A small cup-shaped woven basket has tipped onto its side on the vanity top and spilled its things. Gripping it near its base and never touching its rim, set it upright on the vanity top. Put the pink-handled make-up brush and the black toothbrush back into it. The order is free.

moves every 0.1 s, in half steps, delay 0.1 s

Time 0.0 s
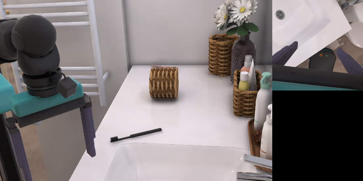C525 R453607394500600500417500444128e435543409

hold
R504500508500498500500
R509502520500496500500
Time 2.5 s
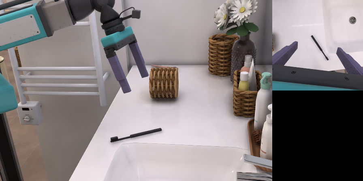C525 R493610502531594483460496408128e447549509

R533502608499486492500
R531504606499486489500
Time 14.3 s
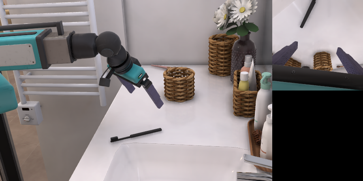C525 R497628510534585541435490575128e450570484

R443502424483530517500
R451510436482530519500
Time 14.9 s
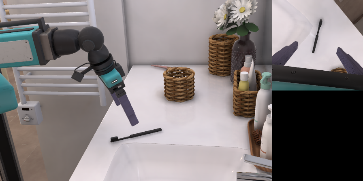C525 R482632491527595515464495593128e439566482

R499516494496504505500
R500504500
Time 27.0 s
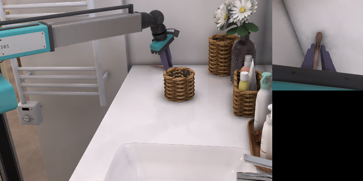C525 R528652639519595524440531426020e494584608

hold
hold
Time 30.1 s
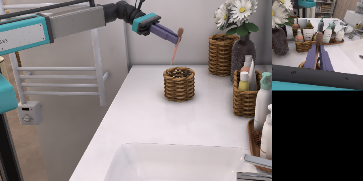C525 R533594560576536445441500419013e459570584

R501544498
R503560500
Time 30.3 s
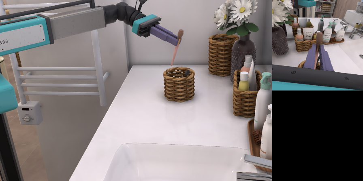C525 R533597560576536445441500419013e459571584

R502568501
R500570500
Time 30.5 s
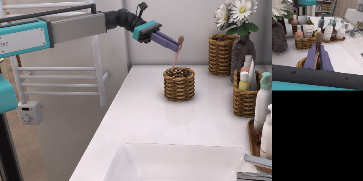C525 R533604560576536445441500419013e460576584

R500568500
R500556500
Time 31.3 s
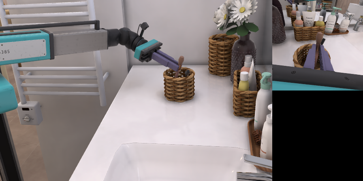C525 R533622560576536445441500419013e460593584

hold
hold
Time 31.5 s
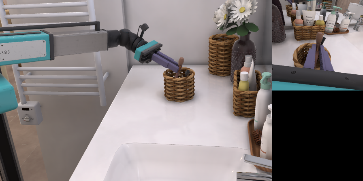C525 R533623560576536445441500419013e460594584

R501500498500500500515
hold
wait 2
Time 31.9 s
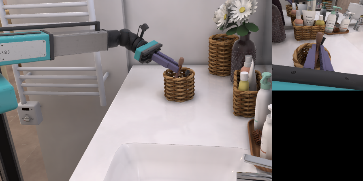C525 R533623560576536445441500419013e460594584

hold
hold
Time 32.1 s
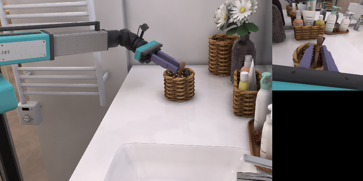C525 R533623560576536445441500419028e460594584

R499498502
R487484510
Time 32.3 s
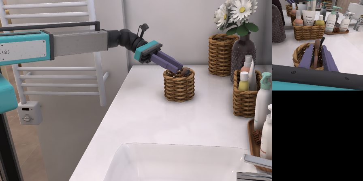C525 R533623560576536445441500419028e460594584

R473468520
R467444524
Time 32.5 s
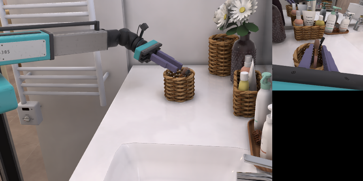C525 R532622561576536445441500419028e459593584

R467424524
R475408518
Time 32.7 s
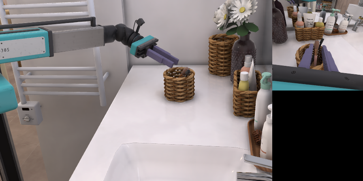C525 R528616564576536446442500419028e455589586

R481404513
R490422510
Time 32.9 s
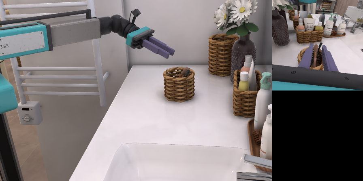C525 R525606566576536446442500419028e452580588

R495448503
R499474502
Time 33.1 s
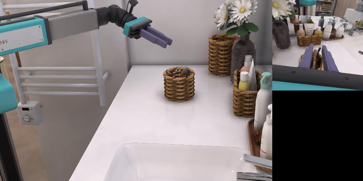C525 R523597567576536446442500419028e451572589

hold
hold
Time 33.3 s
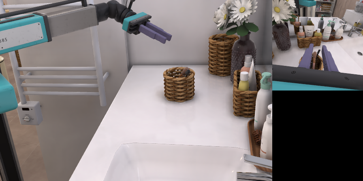C525 R523594567576536446441500419028e451569589

hold
hold
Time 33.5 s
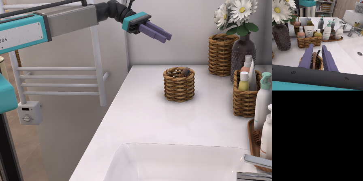C525 R523594567576536445441500419028e451569589

hold
hold
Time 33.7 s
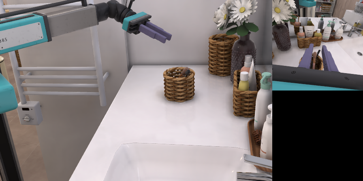C525 R523594567576536445441500419028e451569589

hold
hold
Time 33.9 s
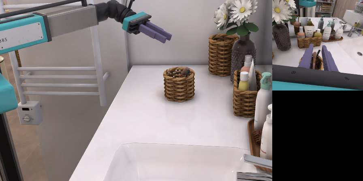C525 R523594567576536445441500419028e451569589

hold
hold
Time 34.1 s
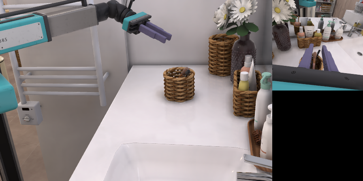C525 R523594567576536445441500419028e451569589

hold
hold
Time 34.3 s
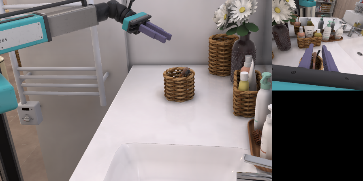C525 R523594567576536445441500419028e451569589

done
